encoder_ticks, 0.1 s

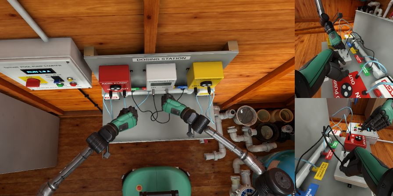R joints 52 38 -71 90 44 -17 -47, 598 -37 200, 84 5 -53, -1 100 9, 0, tips 16 38 124, 16 54 125, 7 44 66, -10 41 58, -21 40 53. L joints 51 63 -63 114 65 -29 -57, 521 146 261, 78 0 -63, 0 100 0, 10, tips 15 -29 124, 15 -65 125, 6 -43 74, -10 -40 66, -21 -39 59. Torso joints 427. Camera 333 77 1156, 26 -2 -97, -4 -100 1
2636,2481,1241,3074,2550,1860,1509,0,16,38,124,16,54,125,7,44,66,-10,41,58,-21,40,53,2624,2769,1330,3350,2790,1718,1395,10,15,-29,124,15,-65,125,6,-43,74,-10,-40,66,-21,-39,59,427

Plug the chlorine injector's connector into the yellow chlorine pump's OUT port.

2665,2468,1215,3037,2585,1880,1490,0,16,54,118,19,38,119,7,44,64,-10,41,57,-21,40,52,2627,2763,1328,3340,2798,1717,1387,11,15,-29,124,15,-65,125,6,-43,74,-10,-40,66,-21,-39,59,427
